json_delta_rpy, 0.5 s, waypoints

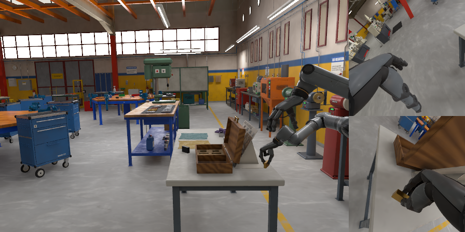R 428 -465 893, 0 0 -100, 69 -73 0, 8, tips 16 33 123, 24 58 125, 6 58 124, -14 43 56. L 606 -9 1210, 0 0 -100, -100 0 0, 96, tips 17 13 122, 29 -106 123, 6 -107 125, -18 -107 121. Base. Camera 1215 976 1429, -15 -98 -15, -99 15 -3

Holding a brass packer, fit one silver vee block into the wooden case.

{"right": {"position": {"x": -56.3, "y": 36.7, "z": 167.7}, "rotation": {"roll": -0.2, "pitch": -0.1, "yaw": 34.0}, "grip": 0.00, "thumb": {"thumb_x": 4.5, "thumb_y": 25.9, "thumb_z": -10.0}, "index": {"index_x": -1.0, "index_y": -14.8, "index_z": -5.9}, "middle": {"middle_x": 0.0, "middle_y": -11.8, "middle_z": -6.0}, "ring": {"ring_x": 0.1, "ring_y": 0.0, "ring_z": -0.1}}, "left": {"position": {"x": -0.2, "y": 0.4, "z": 0.1}}}
